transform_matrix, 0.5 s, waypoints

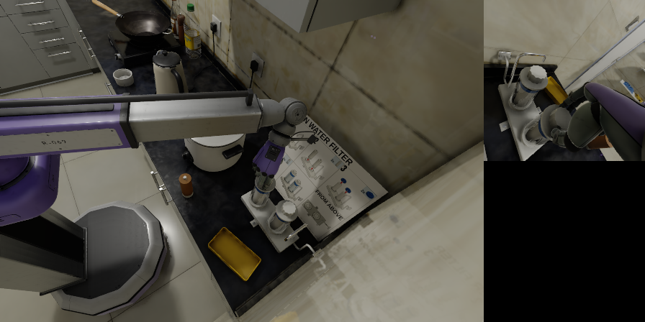R 739 -203 194, 0 0 -100, -72 -69 0, 37, tips 15 20 122, 23 73 123, 6 72 123, -8 29 65, -17 31 57. Base. Camera 474 -479 812, 28 49 -83, 93 -35 12
matrix: 0.689 -0.725 -0.001 0.739 -0.725 -0.689 -0.003 -0.203 0.001 0.003 -1.000 0.194; gripper: 0.037; thumb: 0.015 0.020 0.122; index: 0.023 0.073 0.123; middle: 0.006 0.072 0.123; ring: -0.008 0.029 0.065; little: -0.017 0.031 0.057
base: 0.000 0.000 0.000

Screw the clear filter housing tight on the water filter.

matrix: 0.996 -0.091 0.003 0.739 -0.091 -0.996 0.001 -0.203 0.002 -0.001 -1.000 0.194; gripper: 0.048; thumb: 0.015 0.016 0.122; index: 0.024 0.079 0.123; middle: 0.006 0.079 0.123; ring: -0.008 0.029 0.072; little: -0.017 0.031 0.062
